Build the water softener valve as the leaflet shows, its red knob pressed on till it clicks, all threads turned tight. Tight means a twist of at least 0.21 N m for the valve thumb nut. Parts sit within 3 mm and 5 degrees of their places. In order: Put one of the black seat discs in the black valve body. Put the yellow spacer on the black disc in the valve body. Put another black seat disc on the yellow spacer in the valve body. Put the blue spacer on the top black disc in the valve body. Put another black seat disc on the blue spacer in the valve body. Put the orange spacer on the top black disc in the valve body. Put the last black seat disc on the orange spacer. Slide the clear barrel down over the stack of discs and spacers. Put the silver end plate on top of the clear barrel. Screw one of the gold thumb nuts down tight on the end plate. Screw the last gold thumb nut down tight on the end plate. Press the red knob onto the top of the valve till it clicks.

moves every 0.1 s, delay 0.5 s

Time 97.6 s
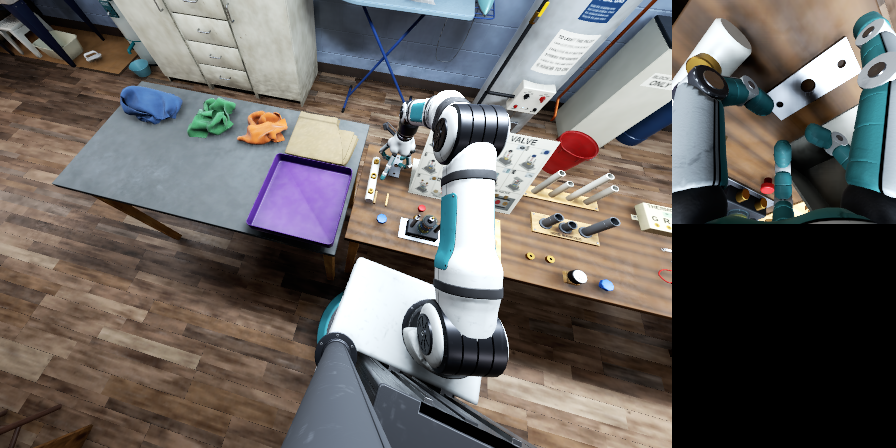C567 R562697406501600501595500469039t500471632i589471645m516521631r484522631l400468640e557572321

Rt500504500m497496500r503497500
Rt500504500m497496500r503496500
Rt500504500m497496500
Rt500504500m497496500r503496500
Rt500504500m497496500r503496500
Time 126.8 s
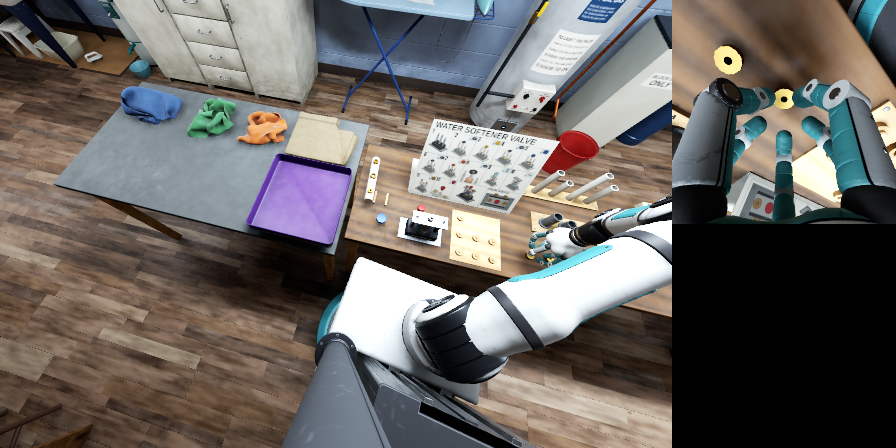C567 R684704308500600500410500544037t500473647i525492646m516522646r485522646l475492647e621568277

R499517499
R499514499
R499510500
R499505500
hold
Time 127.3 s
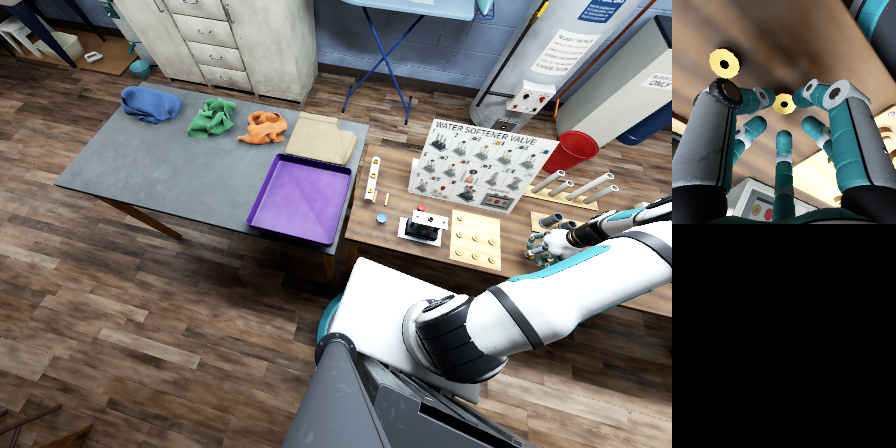C567 R685709308500600500410500544037t500473647i525492646m516522646r485522646l475492647e623571278

R499499499
hold
Rt500502500i499500500m499499500r500499500l502500500
Rt500505500i496501500m497496500r502497500l505502500
Rt500508500i492503500m495493500r504494500l508503500
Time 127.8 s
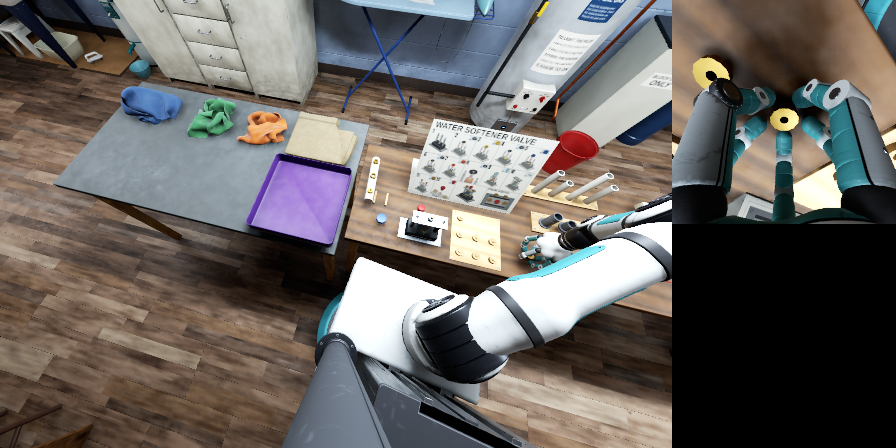C567 R685714308500600500410500545037t500473647i525492646m516522646r485522646l475492647e624575278

Rt500505500i493502500m496494500r506492500l505502500
Rt500505500m497496500r503497500l505502500
Rt500501500i499500500m499499500r501500500l501500500
R499497500t500506497i493503496m496494496r503495496l508502496
R498489500500498500500t500510494i486505492m491488492r508489492l514504492
R494480501501495499500t500513493i482506489m489485489r511485490l519506489
R479476505501489497500r510486491l517506490
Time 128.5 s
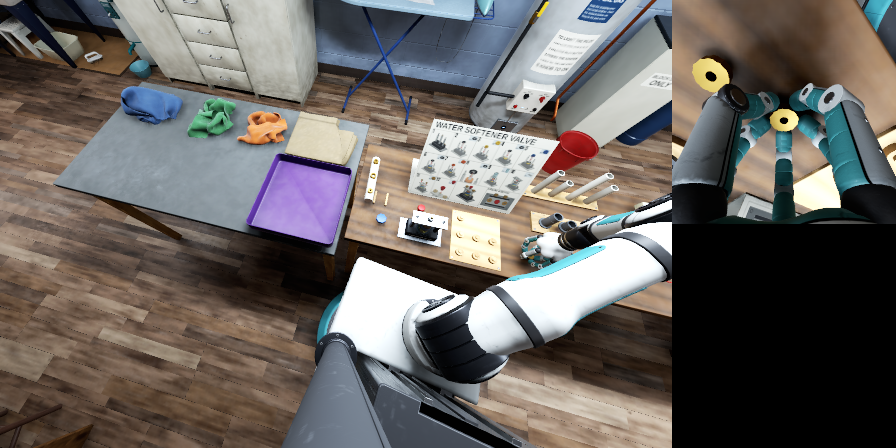C567 R685714308500600500410500545025t500479647i520493647m512517647r488517647l480494647e624575278

R462475509502483496500
R452476511503480494500i483505491m490486491
R449477511504480492500
R448478511504479491500
R448479511504479491500
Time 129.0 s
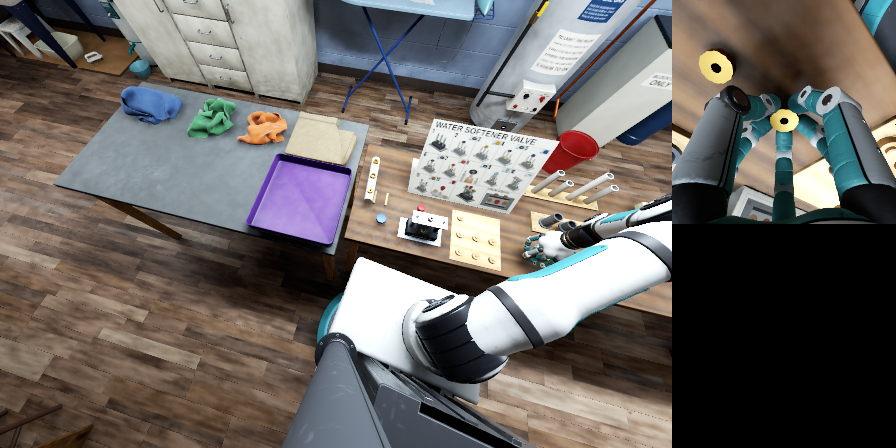C567 R682709308501600501408501539022t500481646i518494646m511515646r489516646l482494646e620568278

R448479512504479492500
R449479512503480493500
R450479512501480496500
R450479512499480498500
R450479512497479501500
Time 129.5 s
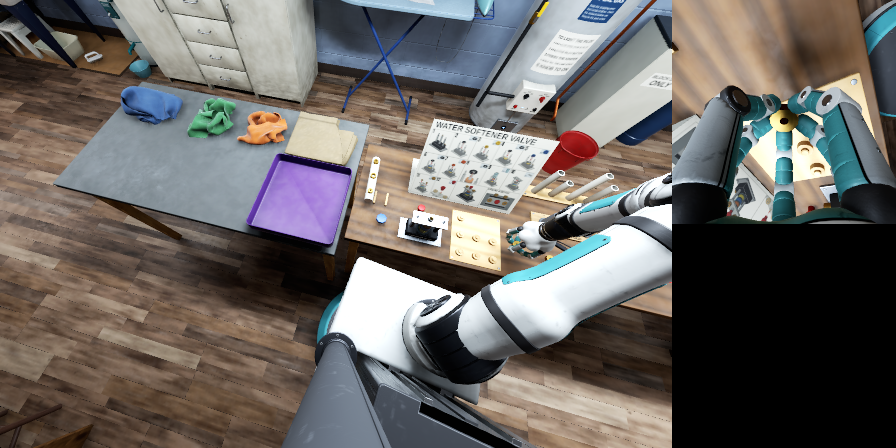C567 R657697315514599509401513503022t500481646i518495646m511515646r489516645l482494646e601548278

R450479512495479503500
R450479513493480505500i483504490r508486491
R450479513491480506500
R453481513490479507500
R457485512490480507500
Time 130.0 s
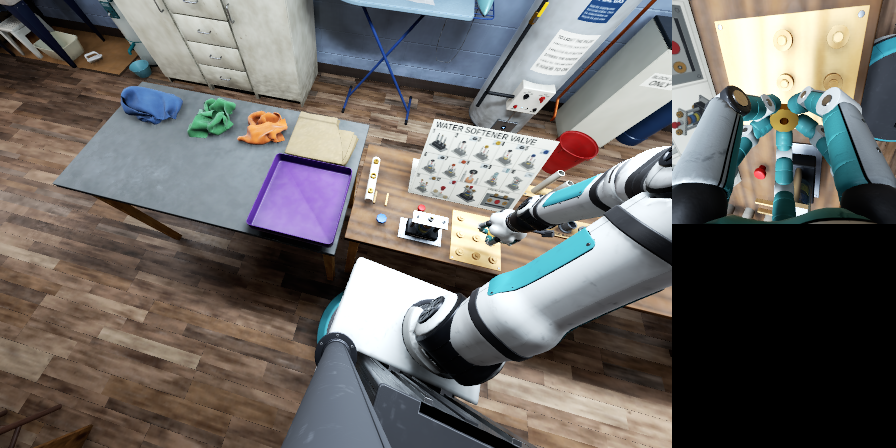C567 R630685322518597517409523466022t500481646i518495646m511515646r489516645l482494646e582536274

R468492509492484505500
R481498505495489503500
R492500502497495502500
R498500500
R501499499500500501500
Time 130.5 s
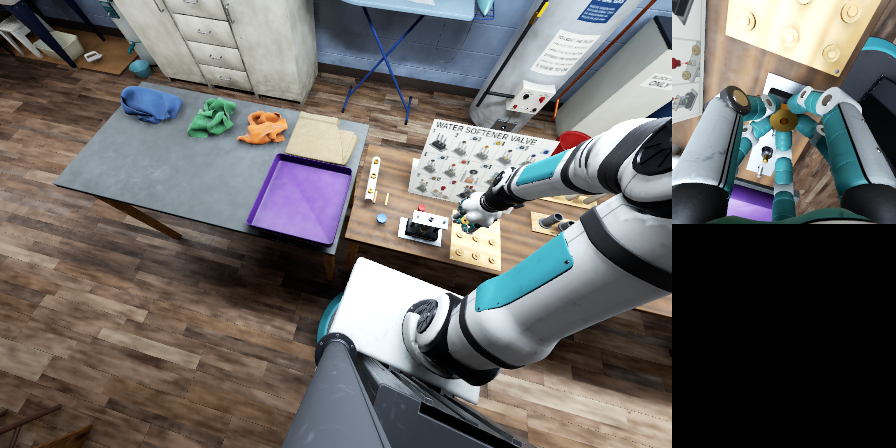C567 R603675329504600507428508431022t500481646i518494646m511515646r488515645l482494646e569531272

R501499499
Ri483503491m490487491r509487492l516507490
hold
hold
R501499499
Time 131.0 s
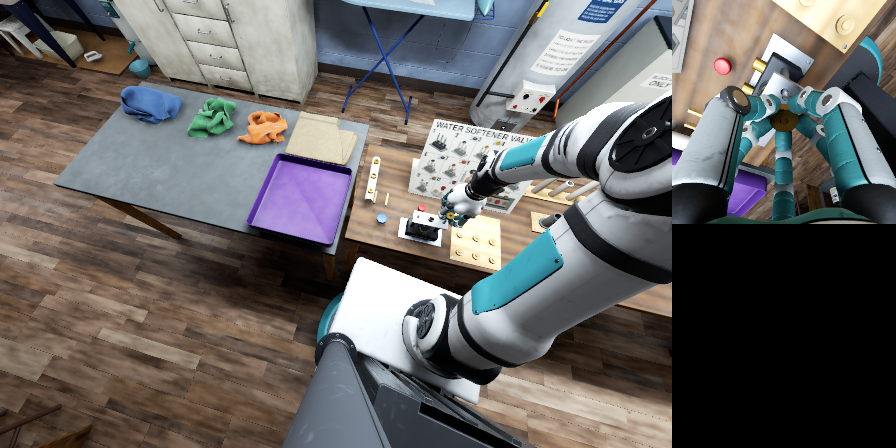C567 R595674331500600500438500421022t500481646i518494646m511515646r488515645l482494646e568532274

R502499498
hold
hold
hold
R500508499
